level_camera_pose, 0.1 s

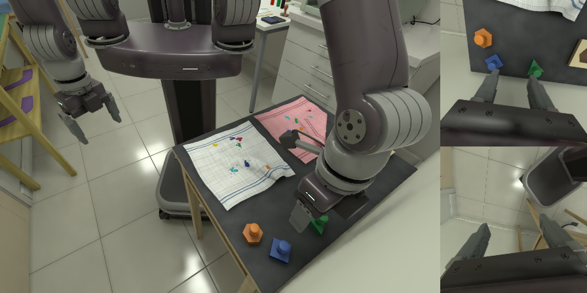R -323 384 411, 0 100 -1, 55 1 84, 94. L 175 365 160, 1 100 -3, 87 0 49, 55. Base. Camera 1256, 1 74 67, 100 -2 0
R419596353500600499555501584094 L544591290501600497587500549055 B500500500

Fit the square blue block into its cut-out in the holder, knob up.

L538594284500600500577500564055
